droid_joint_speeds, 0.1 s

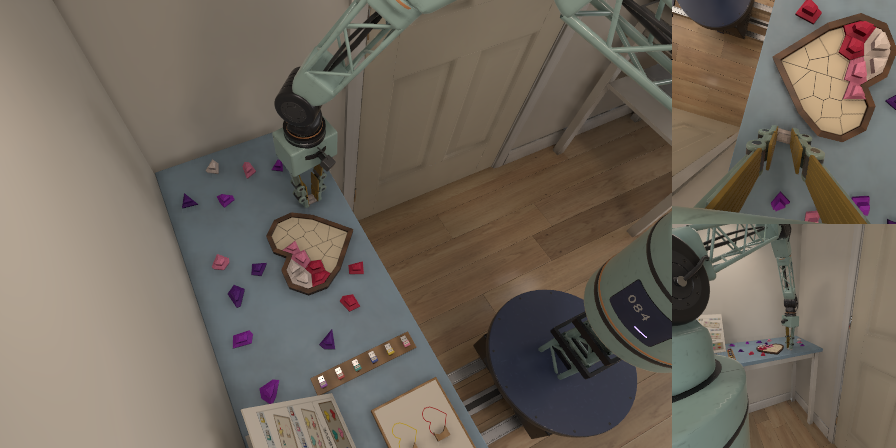R joints 45 58 90 0 33 -144, 644 -609 32, 0 0 -100, 99 16 0, 25. Torso joints 202. Base. Camera 860 -7 986, -22 -45 -87, -90 43 1

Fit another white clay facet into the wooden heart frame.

[0.00, -0.08, 0.02, 0.00, 0.05, 0.00, 0.88, 0.000, 0.000, 0.000, 0.00]
